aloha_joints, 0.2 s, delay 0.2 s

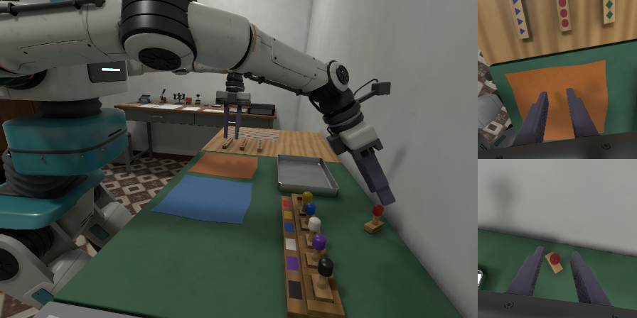R joints 99 17 -117 50 -94 53 49, 761 -218 876, 56 -10 -82, -17 -99 1, 46. L joints 97 57 -96 99 103 -83 -62, 461 257 868, -4 -19 -98, 97 -22 0, 32. Torso joints 283. Base. Camera 425 -647 1094, 7 94 -34, 100 -6 5
[1.689, 0.994, -1.684, 1.729, 1.800, -1.454, -1.078, 0.25, 1.725, 0.300, -2.034, 0.872, -1.642, 0.916, 0.862, 0.36, 0.283, 0.000, 0.000, 0.000]

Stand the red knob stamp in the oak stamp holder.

[1.689, 0.994, -1.684, 1.728, 1.801, -1.454, -1.079, 0.25, 1.692, 0.280, -2.027, 0.818, -1.640, 0.888, 0.833, 0.36, 0.284, 0.000, 0.000, 0.000]
